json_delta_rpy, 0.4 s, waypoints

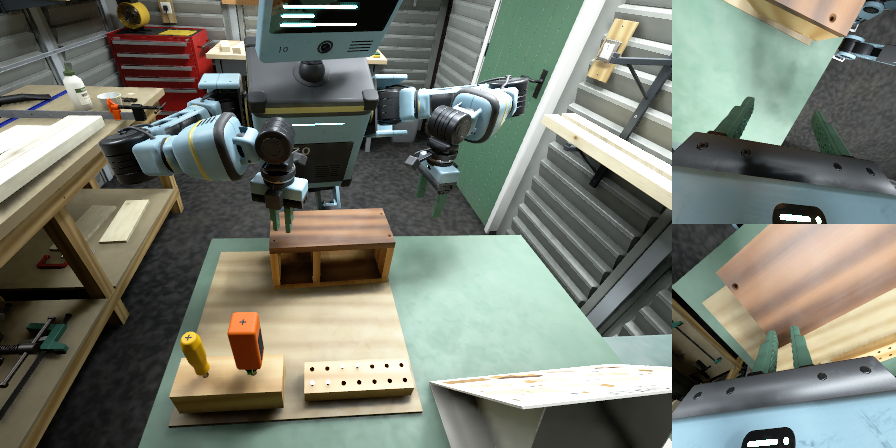R 454 -117 995, 0 0 -100, 41 91 0, 19. L 418 261 997, 0 0 -100, -100 -5 0, 80. Base. Camera 1032 -131 1461, -76 18 -63, 20 98 4

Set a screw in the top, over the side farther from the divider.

{"right": {"position": {"x": -0.3, "y": 0.3, "z": -0.1}}, "left": {"position": {"x": -0.9, "y": 0.3, "z": 0.0}}, "base": {"forward": 7.8, "left": 9.1, "turn_left": 11.6}}
